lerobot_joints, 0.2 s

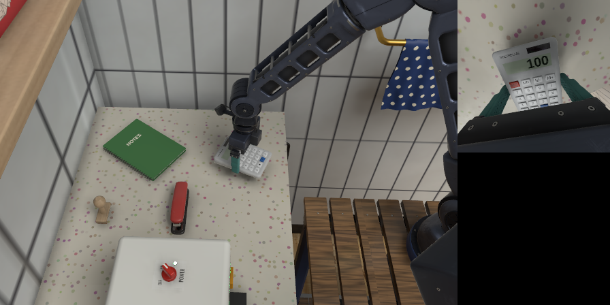R joints -40 27 31 119 -22 39 18, 384 461 50, 0 0 -100, 92 -39 0, 99. Camera -451 480 1042, 65 2 -76, 3 -100 1
{"j1.pos": -39.9, "j2.pos": 27.0, "j3.pos": 31.0, "j4.pos": 119.5, "j5.pos": -21.8, "j6.pos": 38.9, "j7.pos": 18.4, "grip.pos": 90}

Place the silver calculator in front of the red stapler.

{"j1.pos": -42.6, "j2.pos": 25.4, "j3.pos": 34.5, "j4.pos": 123.5, "j5.pos": -23.4, "j6.pos": 37.4, "j7.pos": 14.9, "grip.pos": 81}
